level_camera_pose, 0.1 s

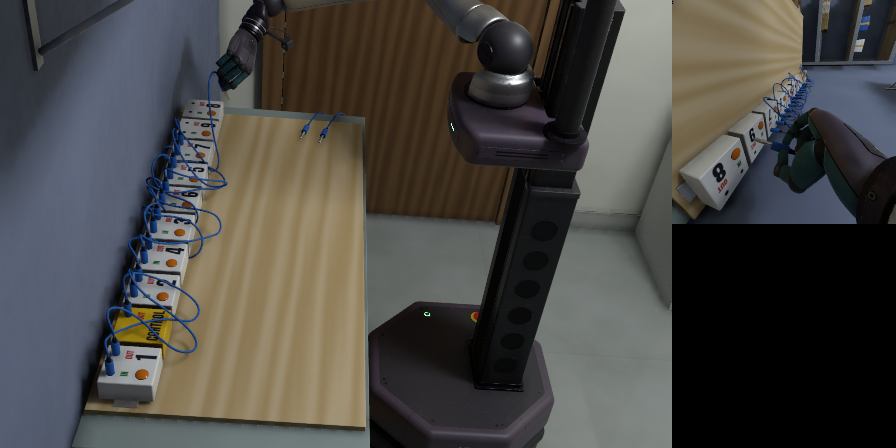R -203 965 1745, -70 69 -19, 26 0 -97, 2, tips 17 34 106, 18 57 108, 7 45 63, -10 43 56, -22 42 51. Base. Camera 1111, 5 61 79, 100 -7 0
R449741686430569481526500403002t500500500i500500500m500500500r500500500l500500500 B500500500

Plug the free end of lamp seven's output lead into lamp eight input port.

R436741690415552494506500400000t501505497i501493496l501499501
